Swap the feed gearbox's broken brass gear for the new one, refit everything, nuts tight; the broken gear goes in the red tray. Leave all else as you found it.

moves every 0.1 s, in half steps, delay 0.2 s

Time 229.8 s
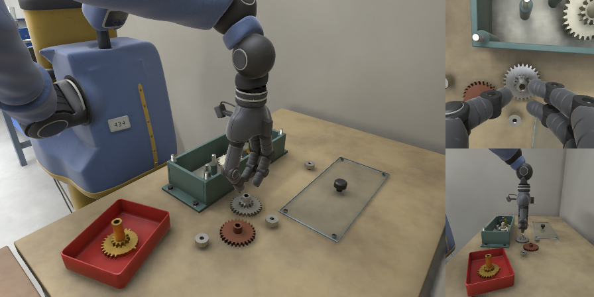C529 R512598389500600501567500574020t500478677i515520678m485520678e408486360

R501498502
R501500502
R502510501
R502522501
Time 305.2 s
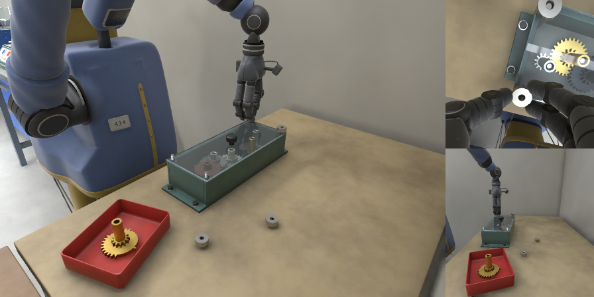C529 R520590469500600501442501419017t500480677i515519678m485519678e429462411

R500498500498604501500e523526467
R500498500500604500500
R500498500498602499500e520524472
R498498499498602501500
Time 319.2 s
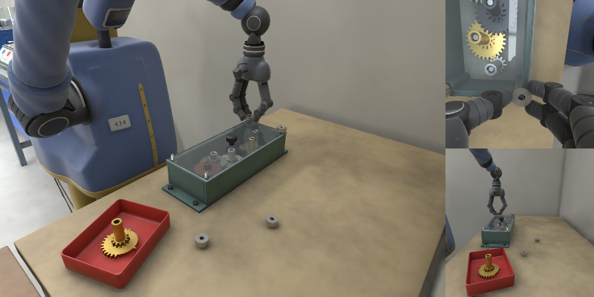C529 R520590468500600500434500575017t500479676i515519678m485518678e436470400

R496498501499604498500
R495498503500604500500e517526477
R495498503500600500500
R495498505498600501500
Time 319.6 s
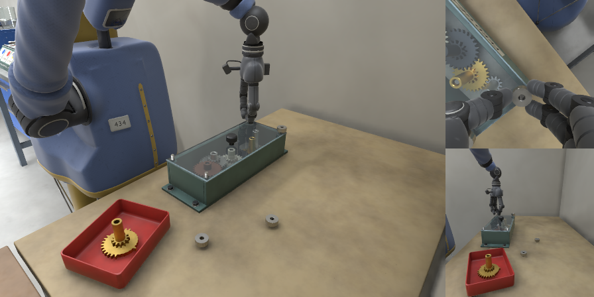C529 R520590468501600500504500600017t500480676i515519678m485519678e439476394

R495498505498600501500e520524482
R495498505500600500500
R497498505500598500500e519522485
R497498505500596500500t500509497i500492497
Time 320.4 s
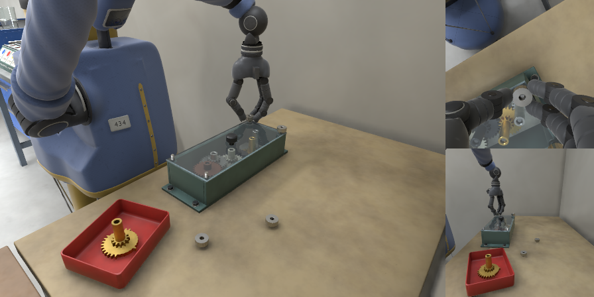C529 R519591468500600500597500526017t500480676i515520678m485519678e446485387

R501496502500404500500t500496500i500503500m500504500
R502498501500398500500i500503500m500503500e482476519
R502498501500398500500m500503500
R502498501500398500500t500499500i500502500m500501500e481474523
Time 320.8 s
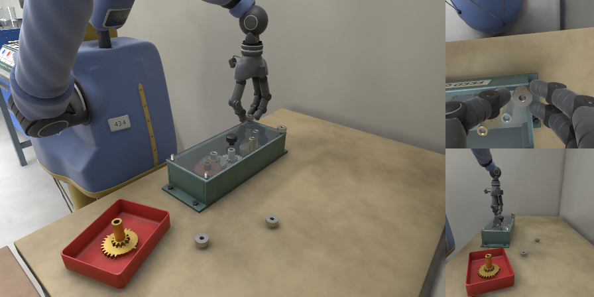C529 R519590468500600500572500570025t500476676i515523678m485523678e444482389

R502498501500396500500t500499500
R502498501500398500500t500499500
R503498503500398500500t500499500e485476522
R502498501500400500500
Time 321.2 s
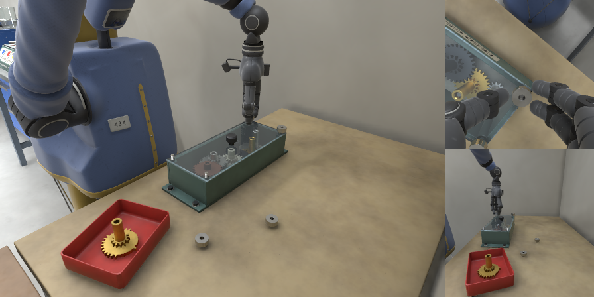C529 R520590468500600500505500600029t500474676i515525678m485525678e440477394

R501498504500398500500e483474529
R501498504500398500500
R502498506500398500500
R501498504500400500500e483476531
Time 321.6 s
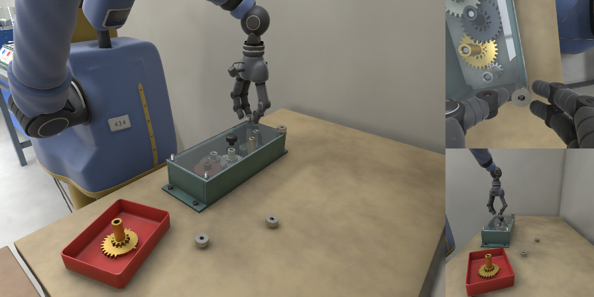C529 R520590468500600500437500577030t500473676i515526678m485525678e436471399

R501498504500398500500
R502496506500396500500
R501500504500394500500e482478536
R499500504500394500500
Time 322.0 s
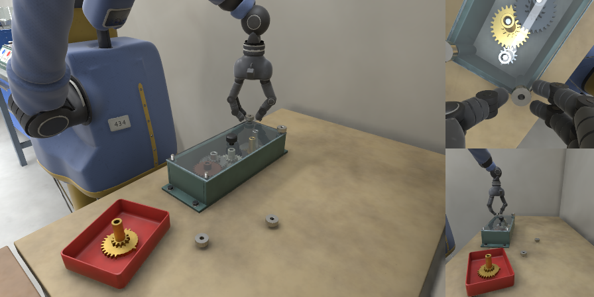C529 R520590468500600500401500514030t500473676i515526678m485525678e432466406

R497498505500394500500e479476539
R497496505501394502500
R499498504501392502500
R499500504500392500500e481480538
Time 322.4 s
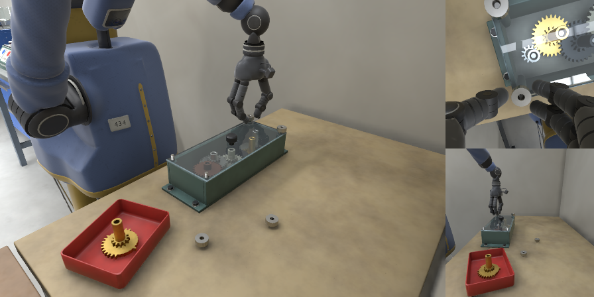C529 R520590469500600500419500442030t500473676i515526678m485525678e428461414

R497498503502394499500
R497496503502394499500e480480542
R498498501500394500500
R499498502500394500500
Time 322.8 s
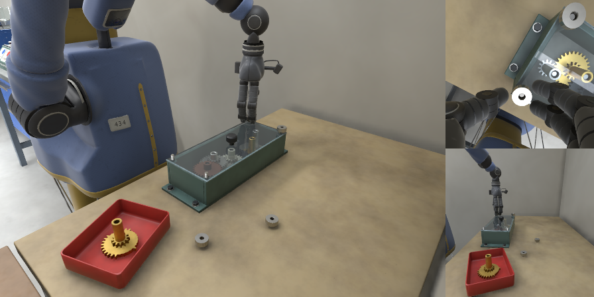C529 R520590469500600500483500401030t500473676i515526678m485525678e424457422

R499498502501394502500t500505500i500494500m500495500
R498500501501394502500e485488547
R498500501500402500500i500494500m500495500
R497500503500440500500t500505500i500494499m500495500
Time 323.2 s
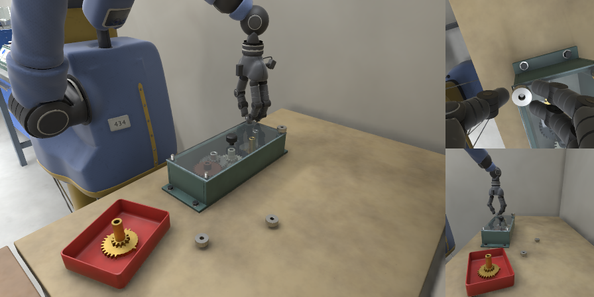C529 R520590469499600500557500418025t500476676i515523679m485523678e421453431

Rt500501500i500498499m500499500
Rt500504498i500494498m500496498
R501500502500500500500t500508496i500491496m500493497
Rt500511496i500490496m500492497
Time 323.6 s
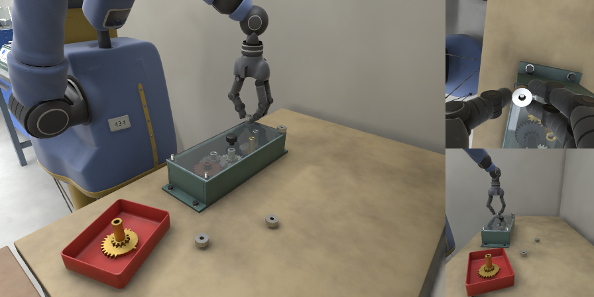C529 R519590469500600500582500443020t500478677i515521679m485520678e418451438

R499498502
R499498502500510500500i500491497
R501496504500548500500
R501496504500586500500e515510461
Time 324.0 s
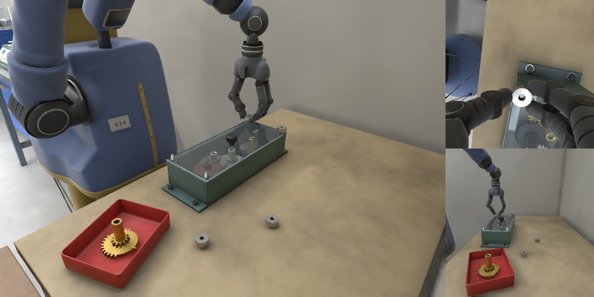C529 R519591469500600500582500443017t500480676i515519678m485519677e418451438

R501496504499604498500
R501496504499608498500
R503496503500608500500
R502496501500608500500e522520457
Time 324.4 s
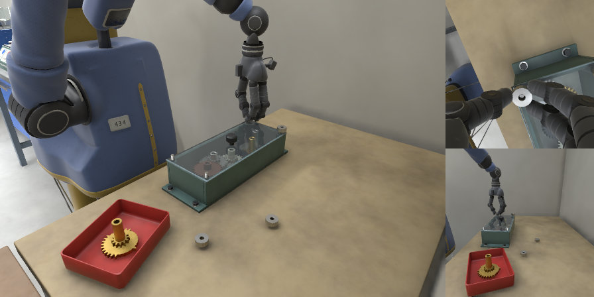C529 R520591469500600500536500407017t500480676i515520678m485519678e421453431

R502498501498608501500
R502496501498606499500
R502496501498606501500e520522460
R502498501500608500500
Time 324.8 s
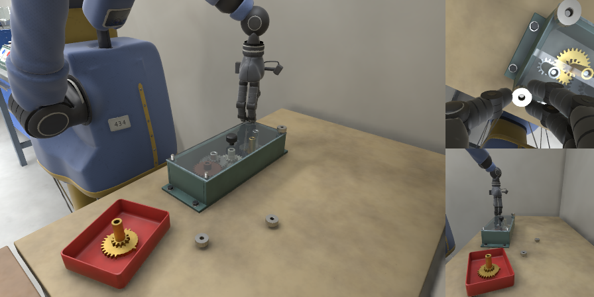C529 R520591469500600501468500405017t500479676i515519678m485519678e425457421

R500498500500608500500e522522463
R500498500498608499500
R500496500498608501500
R500498500498606501500
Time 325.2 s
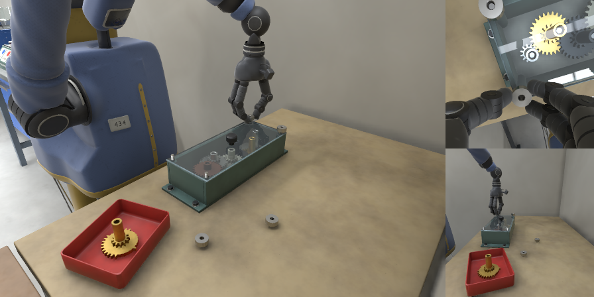C529 R521590469500600501407500464017t500479676i515519678m485519678e429462412

R498498501498604501500e519524468
R498496501498602501500
R498498501500602500500e519524470
R498498501500602500500
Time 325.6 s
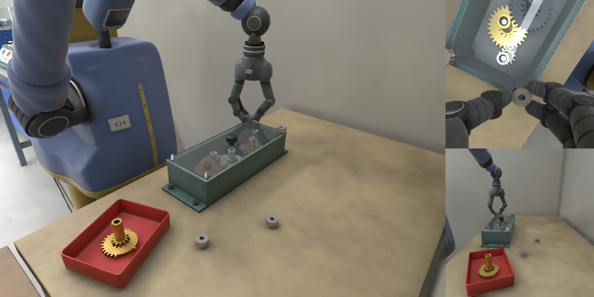C529 R521591468500600500408500538017t500479676i515519678m485519678e433467404

R496498501498602501500
R496498501498602501500e518526475
R496498501498602499500
R496496501499602498500
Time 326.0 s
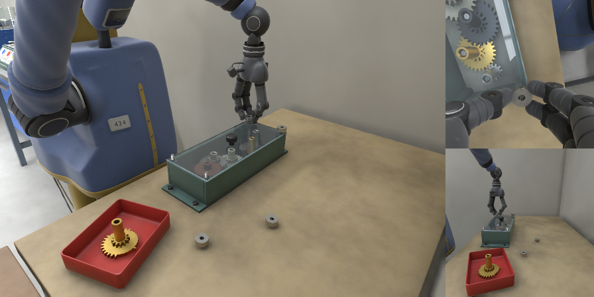C529 R520591468500600500458500591017t500479676i515519678m485519678e437472398

R497498503500602500500e519526477
R497498503500602500500
R495498505498602501500
R497498505500602500500e520526482
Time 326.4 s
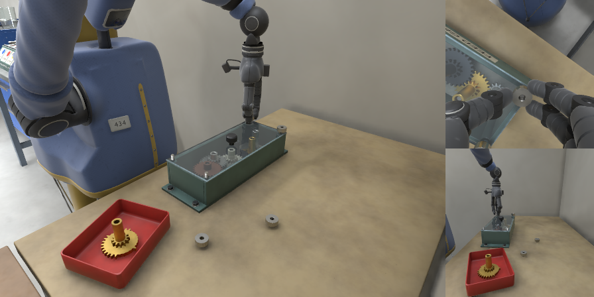C529 R520591468501600500521500598017t500480676i515519678m485519678e441478392

R497498505500602500500
R497496505500602500500e519524485
R497498505500584500500t500505498i500495499m500495499
Rt500501500i500499500m500499500
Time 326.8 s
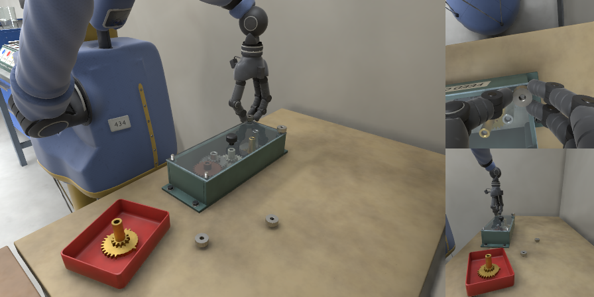C529 R519591468500600500586500550017t500480676i515519678m485520678e444483389

R499496504498492501500t500498500i500501500m500501500
R501496502499442502500t500497500i500502500m500502500e491484513
R501496502501410502500t500496499i500503499m500503499
R501496502500398500500t500496500m500504500e481476515
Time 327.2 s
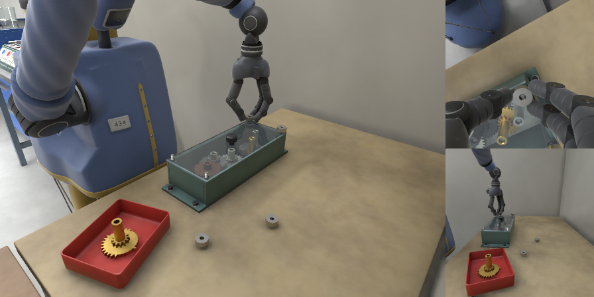C529 R519591468500600500596500529020t500479676i515521679m485521678e446485387

R502498499500398500500i500503499
R502498501500398500500i500502500m500502500e482474519
R502498501501398502500
R502498501500398500500t500499500e481474523
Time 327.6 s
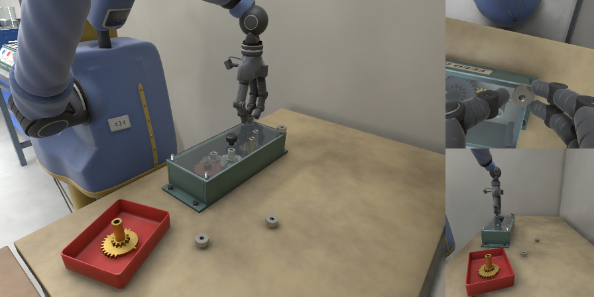C529 R519590468500600500548500588028t500474676i515524678m485525678e443480391

R502498501500398500500
R503498503500398500500e481476523
R503498503500398500500
R503498503500398500500e482476525
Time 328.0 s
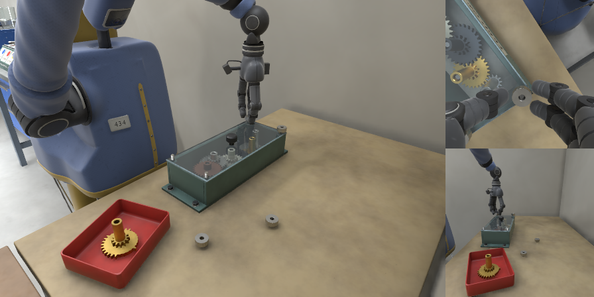C529 R520590468500600500476500597029t500474676i515525678m485525678e439475396

R501496504501400502500
R501498504500400500500e483476529
R502498506500398500500
R501498504500396500500e481476532
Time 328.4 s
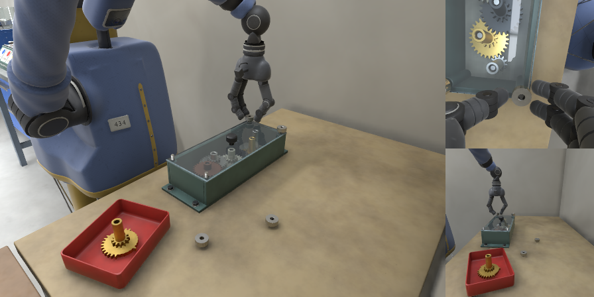C529 R520590468500600500417500556029t500473676i515525678m485525678e435469402

R500498506501396502500
R499498504500394500500e480478534
R499498504500392500500
R497496505502394499500e480478534
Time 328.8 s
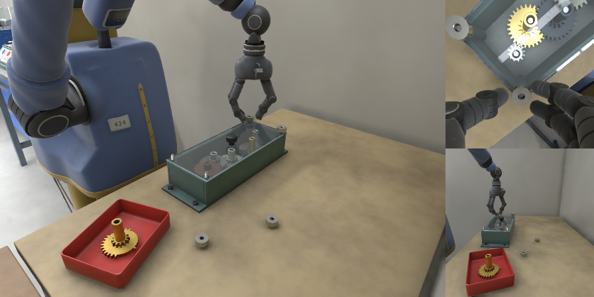C529 R521590469500600500401500484029t500473676i515525678m485525678e431464409

R499498504501394502500
R499498504500394500500
R499498504500392500500e481480538
R496498501502392499500
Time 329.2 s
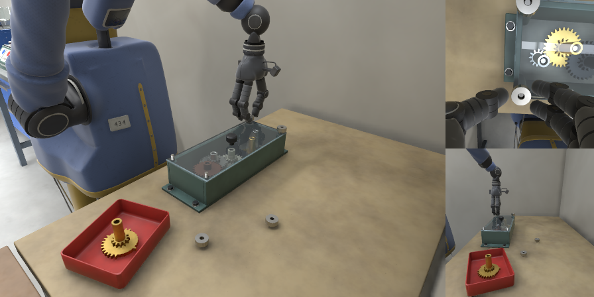C529 R520590469500600500440500420029t500473676i515525678m485525678e427459417

R497498503501394502500e480482542
R497498503501394502500
R499498502500394500500t500501500i500499500m500499500e482482548
R498498501502394499500t500504500i500496500m500496500
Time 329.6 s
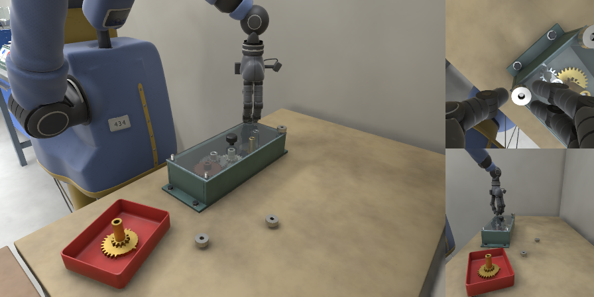C529 R520590469500600500514500401029t500473676i515525678m485525678e423455425

R498500501500394500500
R498502501500424500500t500504500i500496500m500496500
R499500502500466500500t500504500i500496500m500496500
Rt500504500i500496500m500501500
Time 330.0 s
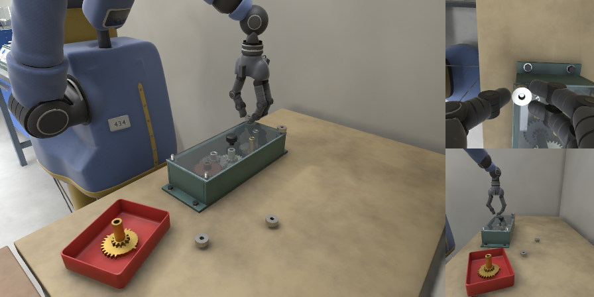C529 R519590469500600500578500438023t500477676i515522678m485522678e419452435

Rt500501500i500499500m500499500
Rt500505498i500496498m500496498
Rt500508497i500494498m500493498
Rt500505498i500495498m500496499
Rt500506498i500495498m500495499
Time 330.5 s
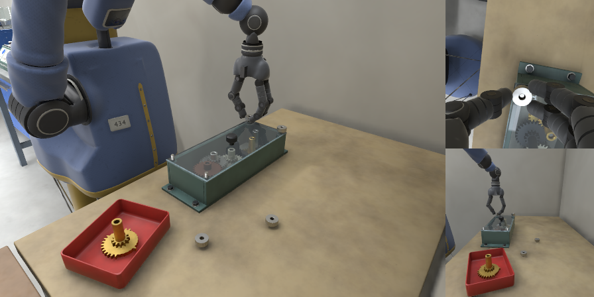C529 R519590469500600500582500443019t500479676i515520678m485520677e418451437

hold
Rt500508497i500493498m500494498
R499500502
hold
R499498502500512500500t500511496i500490497m500491497
R501498502500550500500t500519492i500485494m500486495e508506481
R501500504500586500500t500522490i500482493m500482494
R501498504500604500500t500524489i500481493m500482493
R503498503500606500500m500481493
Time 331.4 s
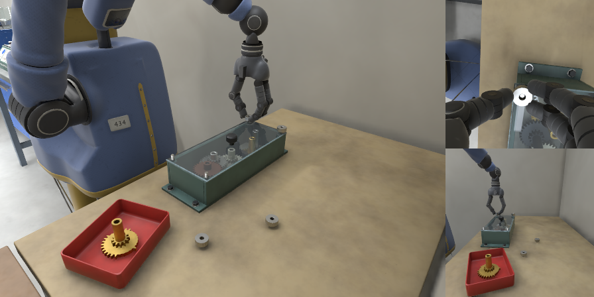C529 R519590469500600500578500437017t500480676i515519678m485520678e419452435

R502498501498608501500t500524489e520518458
R502498501498608501500i500481492
R501498502498606499500
R501498502499604498500e520520460
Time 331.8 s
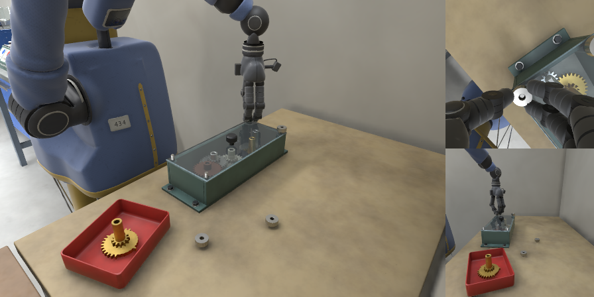C529 R520590469500600501505501400015t500481676i515518677m485518677e423455425

R500498500500606500500
R500498500500606500500
R500500500498606501500e522524463
R498500501498606501500
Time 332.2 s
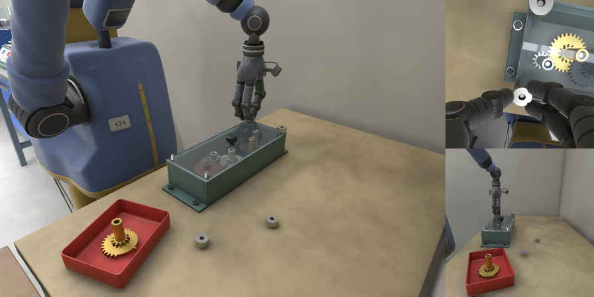C529 R520590469500600501434501424015t500481676i515518677m485518677e427459416

R498498501498608501500e521522468
R498498501500608500500
R498500501498606501500
R496500501498606501500e521526470
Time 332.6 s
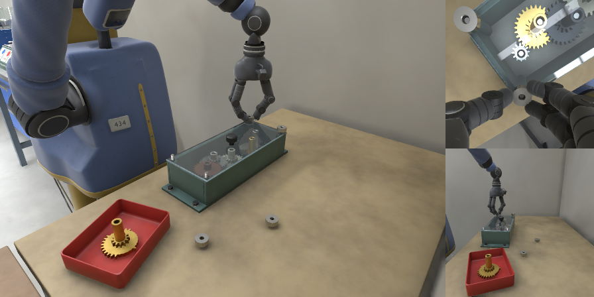C529 R521591469500600500402500482015t500481676i515518677m485518677e431465408

R496498501498604501500
R496498501500602500500e520524472
R496500501500600500500
R495498503498598501500
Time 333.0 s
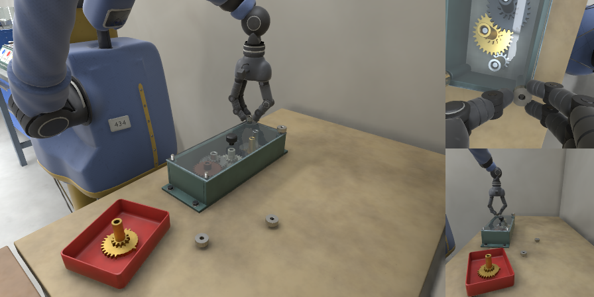C529 R521590468500600500422500563015t500481676i515518677m485518677e435470401

R495498503498582501500e516522481
R497500503500564500500
R497498503500556500500
R497498503500554500500e512512491
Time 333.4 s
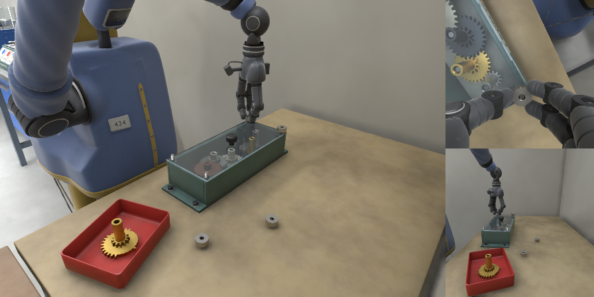C529 R520591468500600500480500598015t500481676i515518677m485518677e439475396

R497500505498554501500
R497498505498554501500
R497498505500554500500
R497500505500554500500
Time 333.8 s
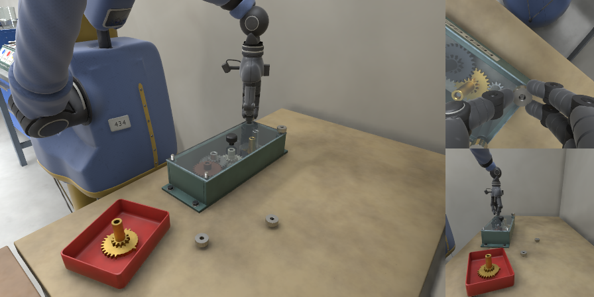C529 R520591468500600500520500598015t500481676i515518677m485519678e441477393

R497498505500554500500e510512491
R497498505500552500500
R497498505500552500500
R497500505500552500500
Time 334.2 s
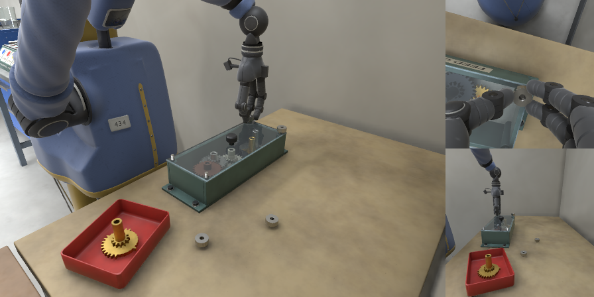C529 R520591468500600500552500586015t500481676i515518677m485519678e443480390

R499500504500540500500e507510496
R499498504500526500500
R499498502500500500500
Ri500483493m500479491
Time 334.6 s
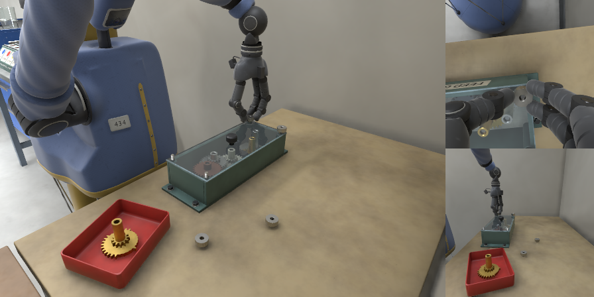C529 R519591468500600500580500559015t500482676i515518677m485520678e444483389

R501498502
R501498502500500500500
hold
Rt500521490i500484493m500481492
Rt500510496i500493497m500491497
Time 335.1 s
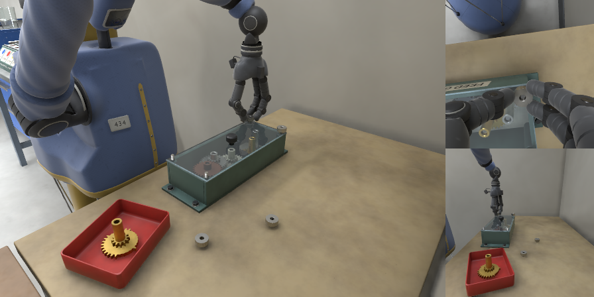C529 R519590468500600500580500560015t500482675i515518677m485520678e444483389

Rt500499500i500501500m500501500
Rt500498500i500502500m500501500
Rt500497500i500502500m500502500
Rt500497500i500503500m500503500
Rt500494500i500506500m500505500
R501496504i500506500
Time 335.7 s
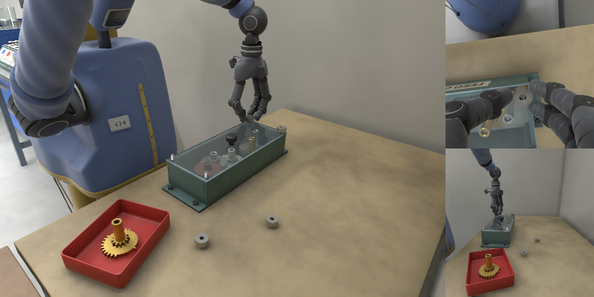C529 R519590468500600500580500560020t500479676i515520678m485523678e444483389

R499494504t500496501m500502500
R499482502
R500466500500498500500
R503456472500482500500t500499500
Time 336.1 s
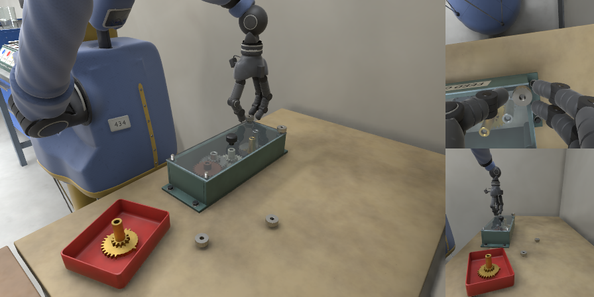C529 R519590468500600500580500560031t500473676i515526678m485527678e444482389

R505460433500458500500
R506472395500438500500
R508488378500432500500e440484466
R509496374498430501500e443484473
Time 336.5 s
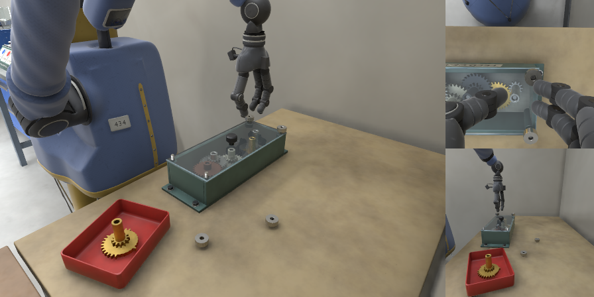C529 R520582458501600501567499575033t500472677i515527678m485527678e437479387

R509498376498430501500e449488478
R509498376498430501500e454492481
R508498372498430501500e459492486
R508498372498428501500e464492489
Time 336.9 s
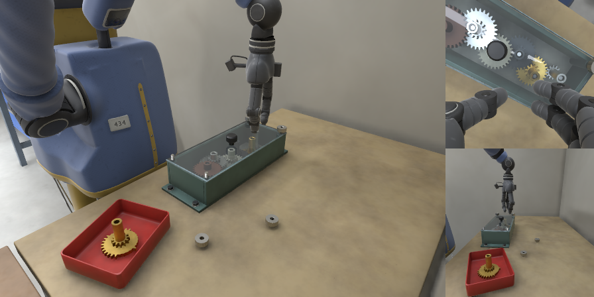C529 R522581435500600501528499596033t500472676i515527678m485527678e425476380

R511498373498430499500e471490493
R511496375498430499500e477490498
R511498373498430499500e484492502
R509506376498430501500
